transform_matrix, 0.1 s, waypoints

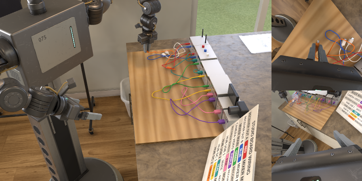R 433 -143 358, 5 75 -66, 100 -6 0, 110. L 103 615 117, -15 5 -99, 31 95 0, 11. Base. Camera 1078 -602 1028, -53 59 -62, 77 63 -6
right matrix: 0.041 0.998 0.045 0.433 0.660 -0.061 0.749 -0.143 0.750 -0.001 -0.661 0.358; gripper: 0.110
left matrix: -0.938 0.314 -0.150 0.103 0.310 0.949 0.048 0.615 0.157 -0.001 -0.988 0.117; gripper: 0.011
base: 0.000 0.000 0.000

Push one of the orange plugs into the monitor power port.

right matrix: 0.049 0.998 0.051 0.433 0.658 -0.070 0.750 -0.142 0.751 -0.003 -0.660 0.358
left matrix: -0.758 0.640 -0.122 0.146 0.632 0.768 0.099 0.571 0.157 -0.002 -0.988 0.117; gripper: 0.008
base: 0.001 0.000 0.001
